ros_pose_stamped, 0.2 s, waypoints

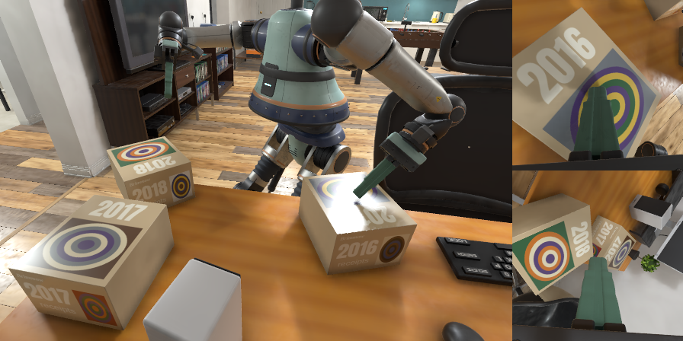R 490 16 994, 36 65 -67, 9 69 72, 0. L 246 488 856, 63 -21 -74, 29 -83 48, 0. Camera 710 755 1203, -49 -70 -52, -83 56 2
right_pose: {position: {x: 0.4900, y: 0.0156, z: 0.9937}, orientation: {x: 0.114, y: 0.907, z: 0.376, w: 0.153}}
right_gripper: {position: 0.0000}
left_pose: {position: {x: 0.2457, y: 0.4877, z: 0.8555}, orientation: {x: 0.907, y: 0.223, z: 0.301, w: 0.192}}
left_gripper: {position: 0.0000}

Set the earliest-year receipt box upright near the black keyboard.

right_pose: {position: {x: 0.4904, y: 0.0166, z: 0.9935}, orientation: {x: 0.114, y: 0.907, z: 0.375, w: 0.153}}
right_gripper: {position: 0.0002}
left_pose: {position: {x: 0.2449, y: 0.4880, z: 0.8627}, orientation: {x: 0.909, y: 0.225, z: 0.296, w: 0.189}}
left_gripper: {position: 0.0006}
